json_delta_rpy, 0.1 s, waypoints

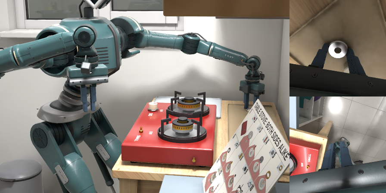R 327 -403 237, 1 0 -100, -65 -76 -1, 12. L 525 536 19, -1 0 -100, 90 -43 -1, 43. Base. Camera 1103 -1388 602, -49 83 -26, 86 51 -1

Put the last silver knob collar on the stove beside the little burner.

{"right": {"position": {"x": 0.2, "y": 0.1, "z": 0.1}, "rotation": {"roll": 0.6, "pitch": -0.1, "yaw": -0.1}}, "left": {"position": {"x": 0.0, "y": -0.1, "z": 44.7}, "rotation": {"roll": 0.1, "pitch": -0.1, "yaw": -0.9}, "grip": 0.35}, "base": {"forward": 0.1, "left": -0.2, "turn_left": 0.0}}
